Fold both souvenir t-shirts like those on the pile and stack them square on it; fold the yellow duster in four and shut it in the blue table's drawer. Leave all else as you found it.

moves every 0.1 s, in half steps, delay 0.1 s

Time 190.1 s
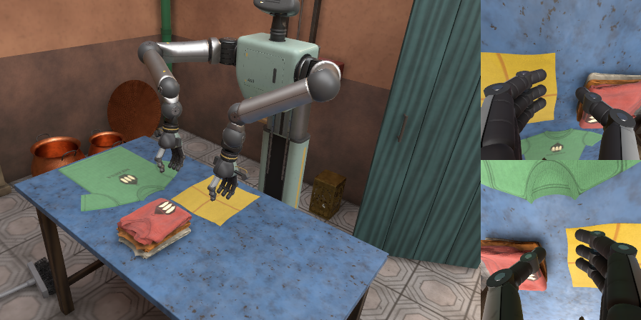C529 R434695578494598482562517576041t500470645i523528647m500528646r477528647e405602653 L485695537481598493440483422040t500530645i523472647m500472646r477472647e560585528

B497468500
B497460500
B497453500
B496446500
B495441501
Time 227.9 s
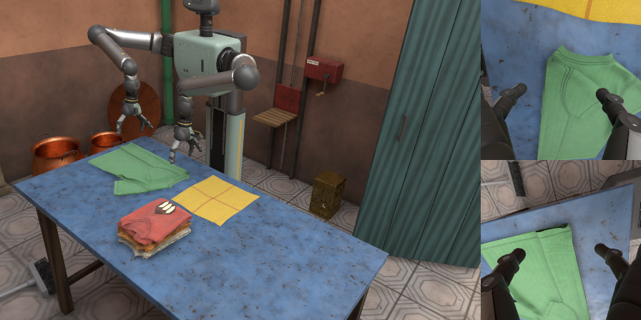C529 R368707681492599492575512565095t500441645i523602629m500553646r477602629e325604732 L439705621491599491447488416094t500559646i523398629m500447647r477397629e505605598

R484498479501522497500t500508500m500488500 L470498484504488502500t500493499m500511500
R483498478501522497500t500509500m500488500 L469498482504486502500t500492499m500512500
R485498477501524497500t500509499m500488500 L468498480501486502500t500491500m500512500
R484498475501524497500t500509500m500488500 L467498479502486503500t500491500m500512500
R482496473501526497500t500509500m500489500 L465498480504484502500t500491500m500511500
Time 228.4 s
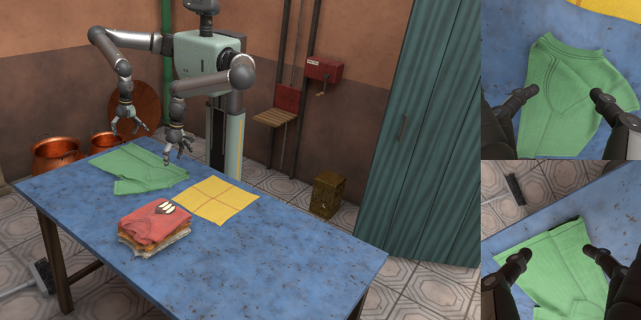C529 R364707675493600495587509548068t500451645i523602629m500536647r477602629e325605730 L430705615491599493458490410067t500549645i523398629m500464647r477397629e500605598

R482496473501526497500t500509500m500495500 L465498480504484502500t500491500m500505500
R481498474501526497500t500509500m500496500 L463500476504484502500t500491500m500504500
R481498474501526497500t500510500 L461500478504486502500t500490500
R481498472501528497500t500511500m500498500 L461498478504484502500t500489500
R481498472501528497500t500501500m500497500 L461498478504484502500t500499499m500504499
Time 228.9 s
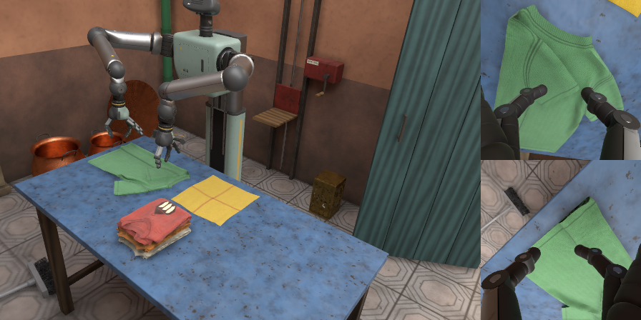C529 R358707667495600497597506525045t500463645i523602629m500526647r477602629e326606727 L420706609489599496471493404045t500537645i523398629m500474647r477397629e494606598

R480498470501528497500t500504499i500498502m500491498r500498502 L463498476504484502500t500496499i500502502m500509498r500503502e471500503
R480498470501528497500t500503500i500500499m500500501r500501500 L461498478505484504500t500497500i500499500m500500499r500501500
R480498470499528496500t500505500m500502501e510494479 L460498476505484504500t500495500m500497500r500499499
R481498472501528494500t500501500m500502500e512486478 L461500478504484502500t500496500m500496501
R481496472501528497500t500503500m500502500e514488474 L461498478504484502500i500501500m500504499r500500501
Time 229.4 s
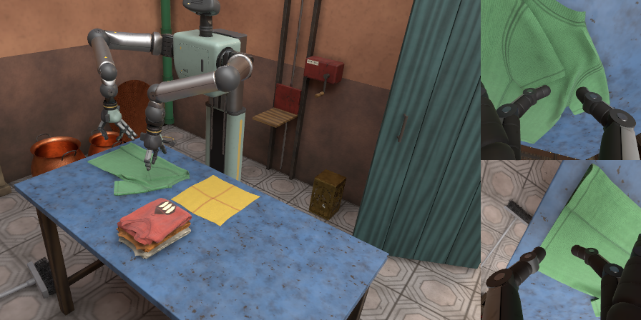C529 R353707658498600499600502498036t500470645i523600631m500523647r477603629e328606723 L409706602488599499487498401035t500530645i523398629m500477646r477399630e487607598

R481498472501528497500i500502498e512498475 L461498478504484502500t500499500i500499499m500499501r500500501
R480500470501526497500 L461498478502484503500t500498500i500499499m500502500
R480500473499524498500i500502498 L460500479501486504500t500499500i500496496m500497501
R480500473500524500500 L460502479501486504500i500497497r500499499
R481504472500522500500i500502498 L460506479501488504500i500497497
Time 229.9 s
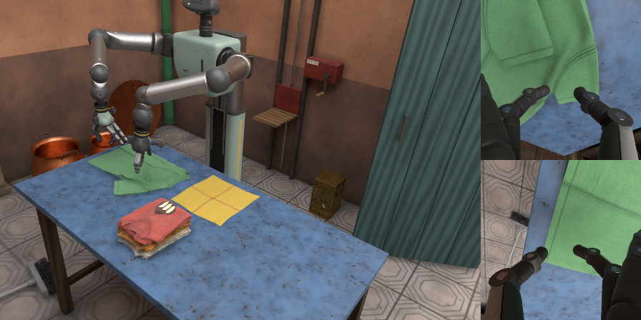C529 R347707650501600500596499473035t500473645i523597634m500525647r477603629e331606718 L398706595485599500502501400032t500527645i523400631m500477646r477399631e478609600

R481506472500522500500 L461508478501488504500i500498498
R482508473498522501500 L464508481499488503500
R484508475497522499500 L465508483499488503500
R485508477499520498500 L469510485501488504500
R486510478500520500500 L471510485499488506500
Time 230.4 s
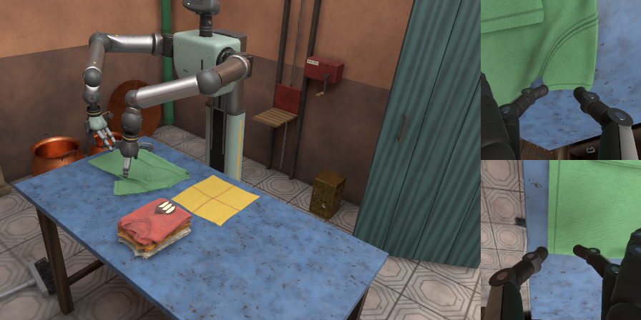C529 R342710642501600499588499453034t500473645i523595635m500525647r477603629e334609712 L387708589482598499513502401034t500527645i523401632m500475647r477399631e469613603

R487512480500518500500 L476512485499490503500
R488512482498516501500 L480514487499490503500
R490514485498512501500 L483516492499494503500
R494518487500508500500 L486520493
R493522490500504500500 L490526495500498500500
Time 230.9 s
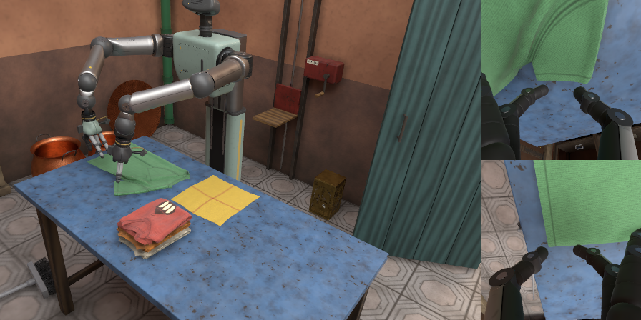C529 R338714636501600499579499439034t500473645i523595635m500525647r477603629e336613707 L380712585480598498522502403034t500527645i523401632m500475647r477399631e463617605

R493528490 L491530497
R496524493 L494522499
R497510499 L500508500
hold
hold
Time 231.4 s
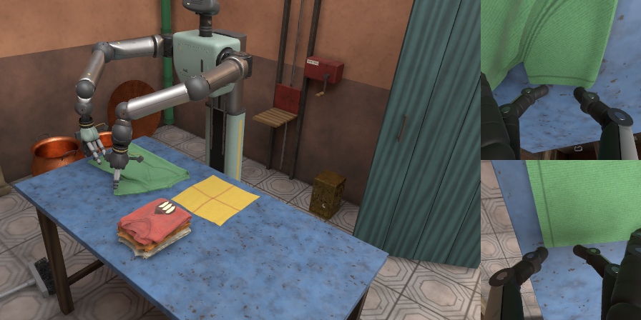C529 R336720634501600499578499438034t500473645i523595635m500525647r477603629e339617704 L377718584480598498523503403034t500527645i523401632m500475647r477399631e459621607

L501498502
hold
hold
R504502502 L502500503
R506504501 L502502503
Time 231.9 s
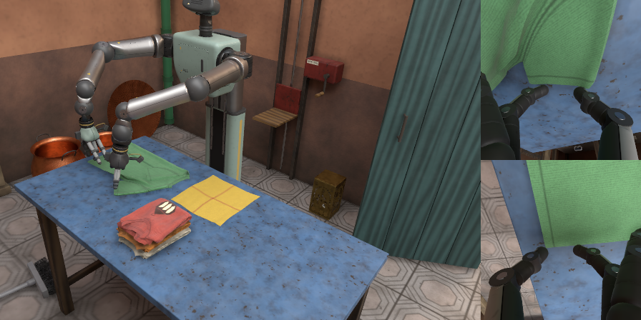C529 R336719634501600499578499438034t500473645i523595635m500525647r477603629e339617704 L377718583480598498523502403034t500527645i523401632m500475647r477399631e458621607

R506506501 L501506502
R506508501 L501508502
R506510501 L501510502
R506510501 L501510502
R504508502 L501508502
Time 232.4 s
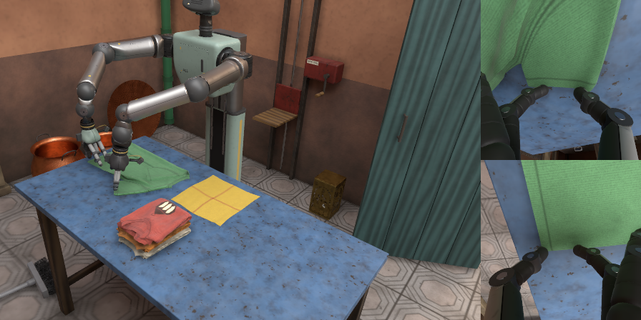C529 R337722634501600499578499438034t500473645i523595635m500525647r477603629e339619703 L377720583480598498523502403034t500527645i523401632m500475647r477399631e458622608

R504508502 L502508503
R502510503 L502508503
R501510502 L501508502
R501508502 L501506502
R501504502 L504506502
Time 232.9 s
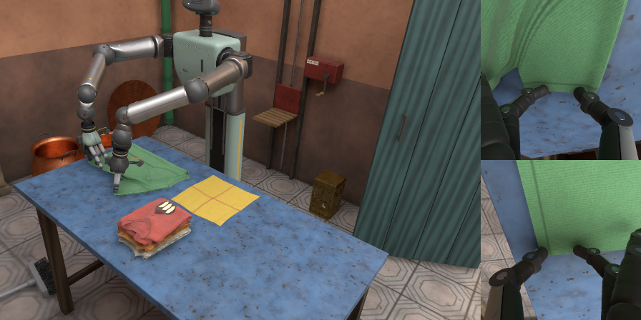C529 R338725634501600499578499438034t500473645i523595635m500525647r477603629e340621703 L377723583480598498523502403034t500527645i523401632m500475647r477399631e457624608

R501502502
hold
hold
R501504502 Lt500500501
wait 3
Rt500503500i500507494m500496500 Lt500497500m500504500
Rt500504500m500495500 Lt500495500m500505500
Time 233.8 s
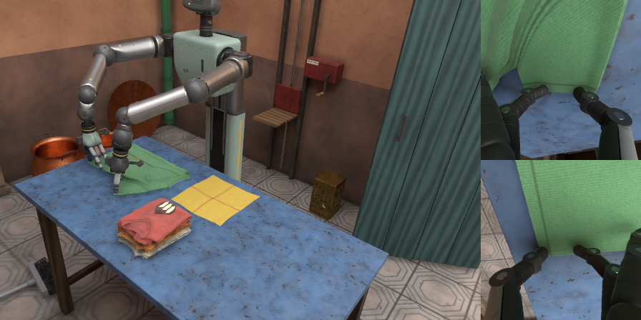C529 R338725634501600499578499438034t500474645i523595635m500525647r477603629e340621702 L377723583479598497523502403034t500526645i523401632m500475647r477399631e457624608

Rt500504500m500494500 Lm500505500
R503504501t500504500m500494500 Lt500495500m500505500
Rt500504501m500494500 Lt500495500m500505500
Rt500504501m500494500 Lt500495500m500505500
Rt500504500m500494499 Lt500495500m500505500
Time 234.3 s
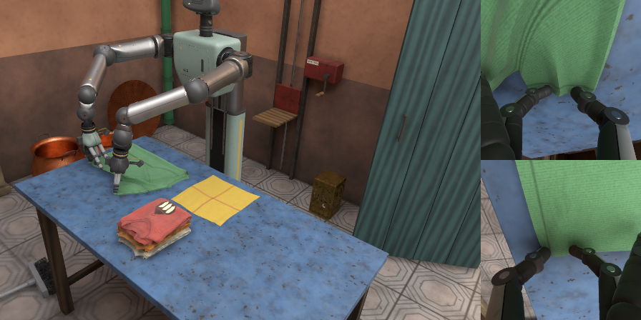C529 R338725634501600499578499438023t500477645i523600632m500518647r477603629e340621702 L377723583480598497523502403023t500522645i523401632m500481647r477399631e457624608

Rt500505500m500494500 Lt500495500m500505500
Rt500505500m500494500 Lt500495500m500505500
Rt500505500m500495500 Lt500495500m500505500
Rt500505500m500494499 L502506503t500495500m500505500
Rt500505500m500494499 Lt500495500m500505500
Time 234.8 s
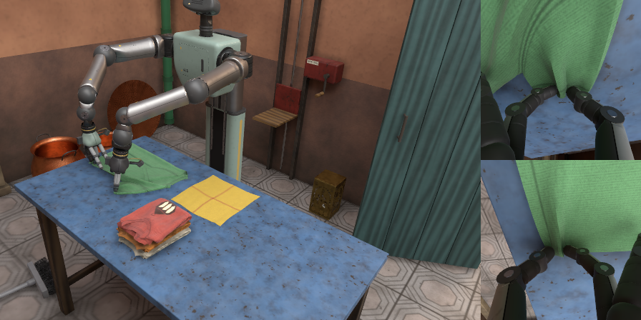C529 R338725634501600499578499438010t500483645i523600631m500510647r477603629e340621702 L377723583479598497523502403011t500516645i523401632m500488647r477399631e457624608

Rm500494500 Lt500495500m500505500
Rt500504500m500495500 Lt500495500m500505500
Rt500504500m500494500 Lt500495500m500506500
Rt500501500m500496499 Lt500495500m500506500
Rt500505498m500491496r500498501 Lt500498499m500504498
Rt500510496i500498501m500485492r500495504 Lt500493497i500498498m500511495r500500499
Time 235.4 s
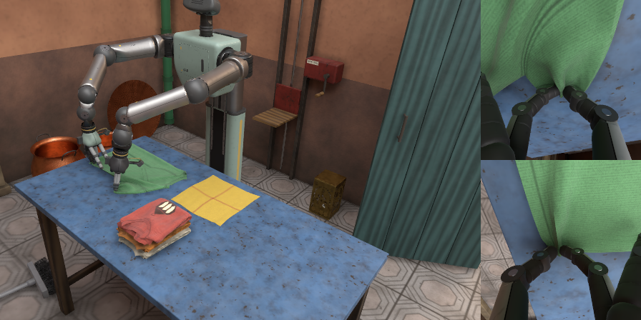C529 R338725634501600499578499438002t500486645i523600631m500505648r477603629e340621702 L377723583479598497523502403001t500511646i523401632m500493648r477399631e457624608

Rt500512495i500495504m500481490r500494505 Lt500489495i500501501m500517492r500503502
Rt500512495i500493505r500494505 Lt500487494i500505504m500520490r500506505
Ri500495504r500494505 Li500506505r500506504
Ri500497502r500493505 Li500506505r500504503
Rr500493504 Li500505504r500503502
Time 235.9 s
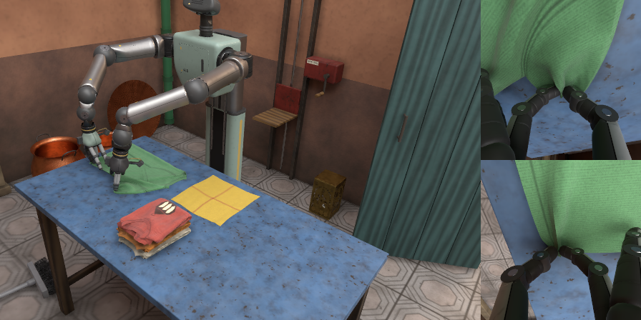C529 R338725634501600499578499438000t500487645i523590640m500505647r477594636e340621702 L377723583479598497523502403000t500511645i523406636m500493647r477409638e457624608

Ri500499500r500493504 Li500504503
Ri500498501r500493504
Ri500496502r500493504 Lr500499499
Ri500494503r500493504 Li500501501
Rr500493503
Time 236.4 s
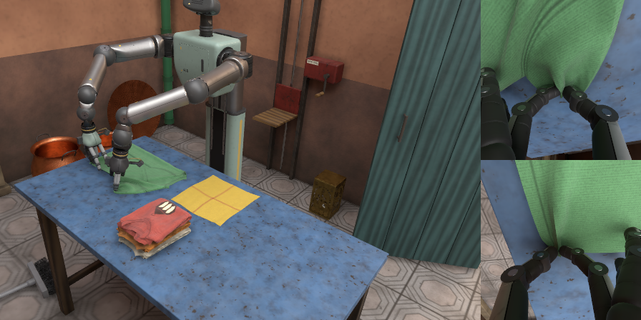C529 R338725634501600499578499438000t500487645i523586641m500505647r477583642e340621702 L377723583479598497523502403000t500511645i523410640m500493647r477414642e457624608

Ri500495503
Ri500495502
hold
hold
Ri500499501
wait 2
Ri500499500
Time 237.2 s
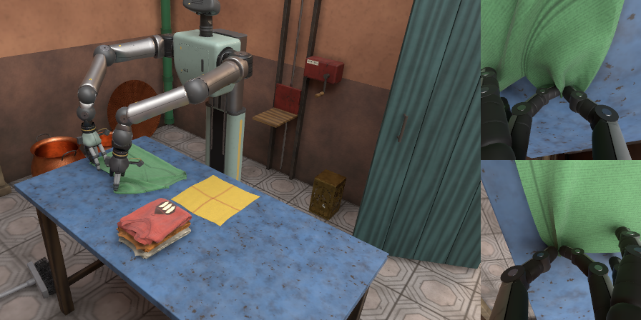C529 R338725634501600499578499438000t500487645i523578645m500505647r477577645e340621702 L377723583479598497523502403000t500511645i523411640m500493647r477416643e457624608

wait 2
R502502503497500499500 L503502501
R502498503 L501500497501500502500
R501494504498500501500 L499496496501498502500
R501492504497500502500 L502490496
R502488503494500502500 L502486496498498501500
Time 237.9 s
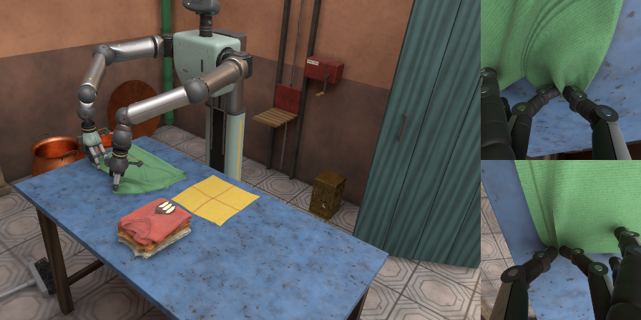C529 R338725634501600498578498438000t500487645i523577645m500505647r477577645e339621704 L376723583479598498523503403000t500511645i523411640m500493647r477416643e457624608

R503486505 L502484499499498503500
R502486503497500502500e498488501 L503482501501498502500
R502488503495500503500 L504482499501496502500e497486499
R502488503495500503500 L504480499e501486502
R503486505494500502500 L506476501499494503500
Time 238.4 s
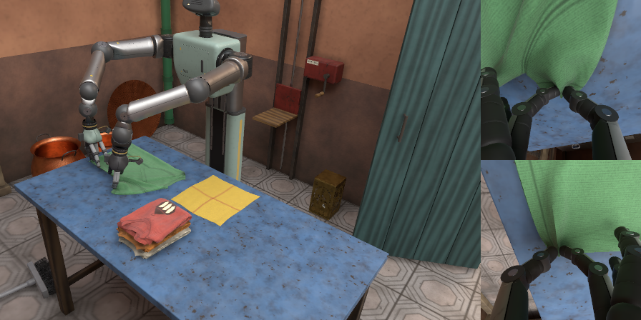C529 R338722634499600493579497438000t500487645i523577645m500505647r477577645e336617707 L376719582478597498526504403000t500511645i523411640m500493647r477416643e459622607

R505488508496500501500 L507476507499490503500
R505486508497500502500 L511470510499490503500
R509486511495500503500 L516470513501490502500
R510486512494500502500 L516470518501488502500
R510488515494500502500 L518468520499488503500
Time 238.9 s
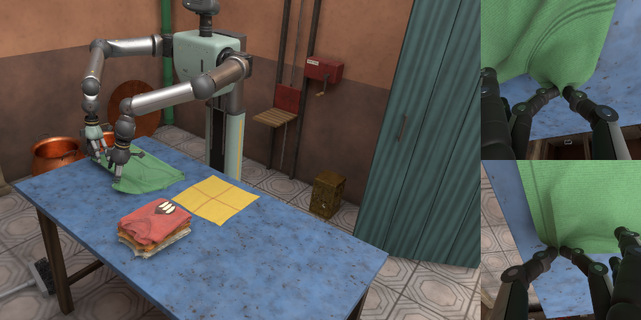C529 R339719635497599489579496438000t500487645i523577645m500505647r477577645e333615712 L378712583476597496533504406000t500511645i523411640m500493647r477416643e465618604

R510488515 L519470521499488503500
R510490515497500502500 L519474521501486502500
R509492513497500502500 L520476523501484502500
R510492515496500501500 L521476525501482502500
R513492516494500502500 L522478526501482502500
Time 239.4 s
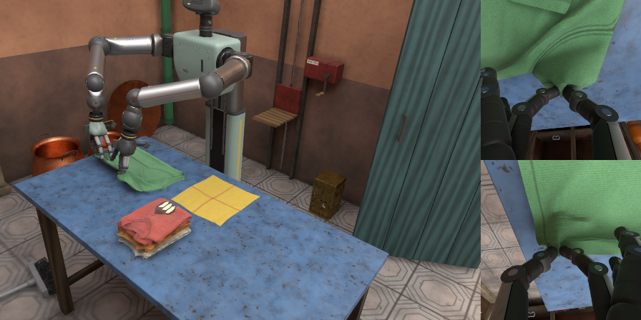C529 R341716639495599485579495438000t500487645i523577645m500505647r477577645e330614717 L383705589474596493545505411000t500511645i523411640m500493647r477416643e473615601

R513492516 L523480528499482503500
R513492516497500502500 L523484528499482503500
R513494516497500502500 L524488530500480500500e511490498
R513496516496500501500 L525490531500480500500
R513496516496498501500 L526492533501480502500
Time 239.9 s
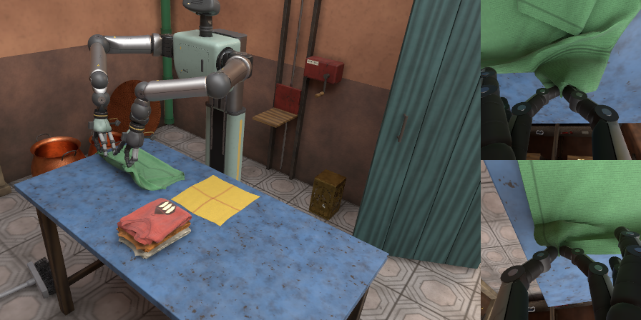C529 R344714643493598481579493439000t500487645i523577645m500505647r477577645e328614722 L389701596474596488560507421000t500511645i523411640m500493647r477416643e479613599

R513496516495500503500 L527494535503478501500
R513496516495500503500 L526494533502478499500
R513498516496500501500 L526496533500478500500
R513500516496500501500 L524498532501480502500
R512500514 L524500532501480502500e498490501
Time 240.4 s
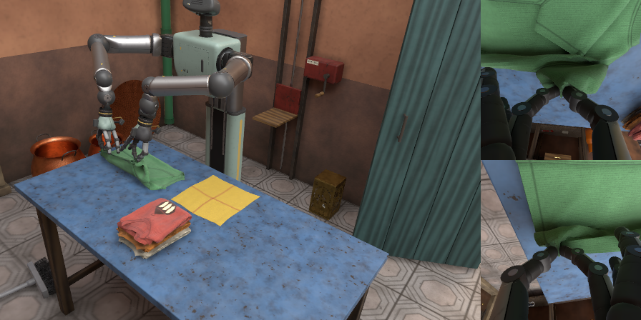C529 R347714646492597476579492439000t500487645i523577645m500505647r477577645e326614727 L396699605476596484575508435000t500511645i523411640m500493647r477416643e482613599

R512500514498500501500 L524506530500478500500e492478503
R512500514497498502500 L524510530500478500500e494486502
R510502515 L523512528501480502500e494494502
R509504513497500499500 L522512526501480502500e486490504
R509504511497500499500 L519514526500480500500e488490503
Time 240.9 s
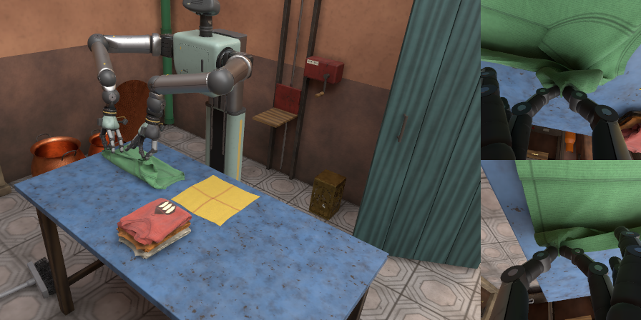C529 R350714650491596474580491440000t500487645i523577645m500505647r477577645e325614730 L402701612478596480586509451000t500511645i523411640m500493647r477416643e482610599

R509506511497500499500 L518514524500482500500
R509504511498500501500 L516514521500484500500
R509504511498500501500 L515514519501486502500e489500502
R508504509498500501500 L515516519501488502500e488492503
R505504508496500501500 L514514517500488500500e488492503
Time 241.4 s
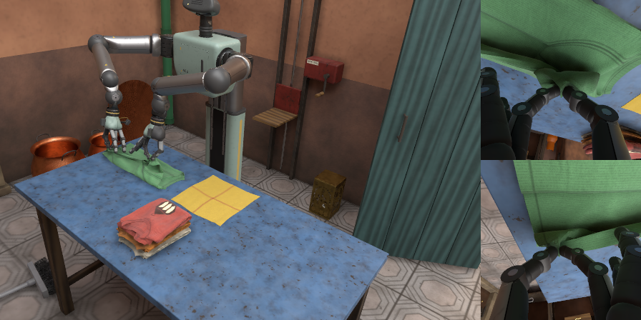C529 R352716652491595472580490440000t500487645i523577645m500505647r477577645e324616732 L407706618481596477593510466000t500511645i523411640m500493647r477416643e478609600

R505506508 L513514516500490500500e489506502
R505506508 L512514514500490500500e489508502
R505504504498500501500 L509514511500490500500
R505504504 L509514511501492502500
R503504505498500501500 L509514511499492503500
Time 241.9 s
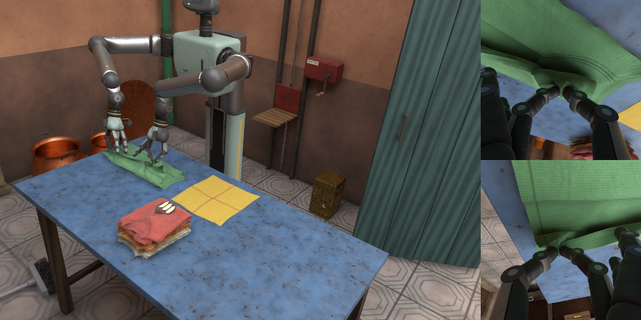C529 R353718654491595469580489441000t500487645i523577645m500505647r477577645e323617734 L410710622483596476596511476000t500511645i523411640m500493647r477416643e475610601

R503502505 L508512509498492501500
R505500504
hold
hold
hold
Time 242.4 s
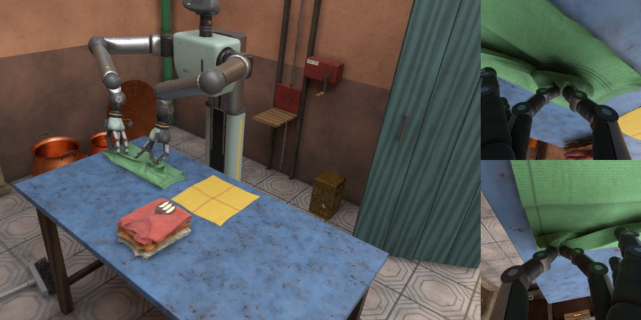C529 R353719655490594469580489441000t500487645i523577645m500505647r477577645e323618735 L411713623484595475597512480000t500511645i523411640m500493647r477416643e474612601

hold
R501500502498500501500 L502502503
R502504503 L504506507497498502500
R504506507497498502500 L507510507494496502500
R506506506494498502500 L505510508494496502500
R504506507 L504510509494496502500e478504507
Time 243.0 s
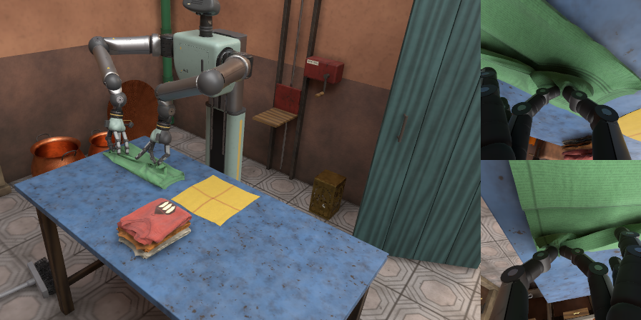C529 R354720655490594467580488442000t500487645i523577645m500505647r477577645e323619735 L412714624483594472598512482000t500511645i523411640m500493647r477416643e472613601

R504508507497500502500 L507512510494496502500e475496509
R505508504495500503500 L507512507492496503500e478492510
R506508506 L507510507494496502500e478494510
R503504505497500502500 L504508507494498502500e479500509
R503504505 L504508507496498501500e483506507
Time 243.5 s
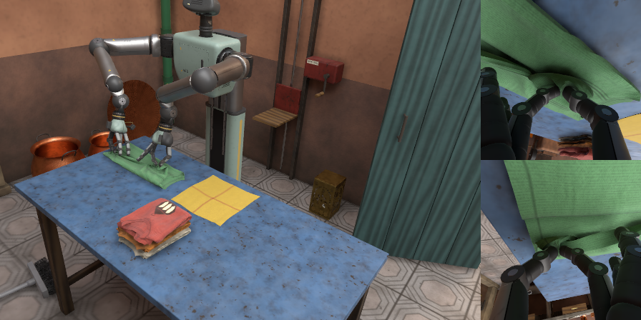C529 R355722656488592463581487442000t500487645i523577645m500505647r477577645e323621737 L413718626483592466598513485000t500511645i523411640m500493647r477416643e466612604

R504502502498500501500 L503504505498498501500
hold
hold
L503498501
hold
hold
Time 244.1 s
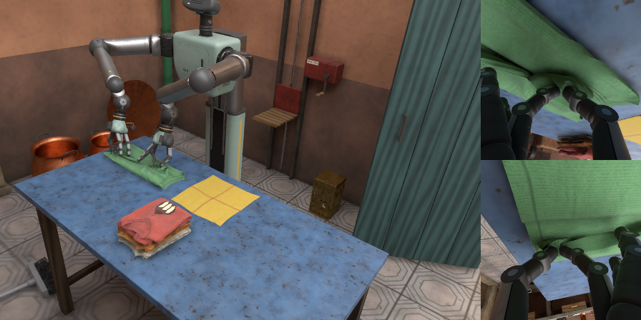C529 R355723657488592462581487442000t500487645i523577645m500505647r477577645e323621738 L413719626483592464598513485000t500511645i523411640m500493647r477416643e464613605

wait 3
Rt500509496i500503499m500485492r500503499 L503500501t500490496i500499499m500516492r500494496
R503500501t500500498i500512494m500499496r500512494 L504502502t500501498i500494495m500502496r500493495
R504500502t500489500i500517490m500515499r500515492 Lt500512500i500489492m500486499r500487491
Rt500485501i500519487m500521500r500518489 L503500505t500517500i500487490m500481500
R505498504t500486501m500520501r500515489 Lt500516500m500481501
R506498506t500492500i500509493m500511500r500510492 L503498505t500509500m500490500
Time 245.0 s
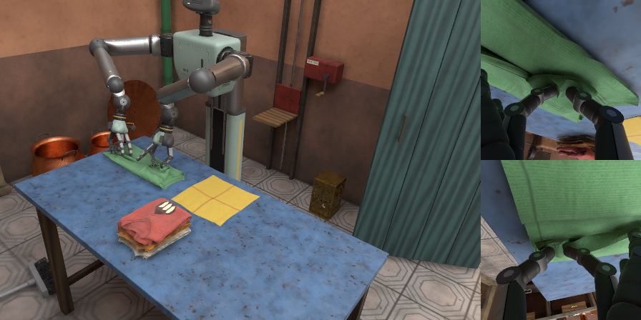C529 R355723657488592462581487442018t500480645i523593636m500515646r477593637e323622738 L413719627483592464598513485017t500519645i523402633m500484646r477407637e464613605

R504498507t500495500m500504500 L506498506m500496500r500496496
R504498507r500504496 L507498507r500496496
R507498507r500503497 L508498509
R508498509t500498500r500503497 L509498511r500498498
R508498509r500502498 L509498511
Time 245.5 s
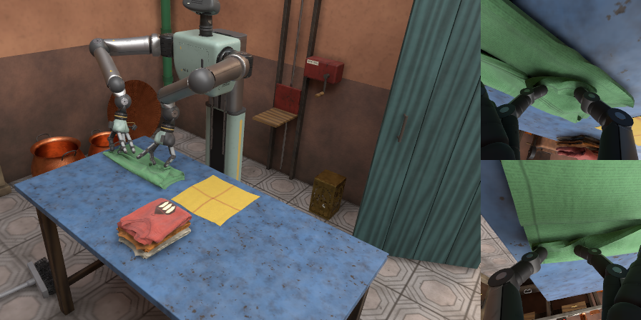C529 R356723658488592462581487442037t500472645i523602629m500526646r477600631e322622739 L414719628483592464598513485036t500528645i523398629m500474646r477403634e463613605

R508496509t500501500 L508496512r500497497
R508496509 L508496512e493490504
R508496509 L508496509r500495496e492482505
R508492509503500498500 L510492505503506498500
R508488509509500496500 L513488501508512495500
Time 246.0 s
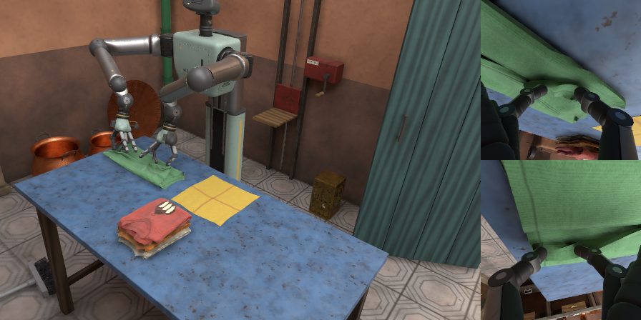C529 R358722660488592462581487442037t500472645i523602629m500526646r477599632e322622739 L416719631483592464598513485036t500528645i523398629m500474647r477404635e461611606

R509484506512500497500 L519484497510516493500r500496496
R509478506512502497500e505478478 L526480492510516493500r500497497
R509472506511502495500e505472482 L530476487510516493500r500496497
R508468509509502496500 L535470484510516493500r500497498
R508466509511502498500 L538466482511514495500r500497497
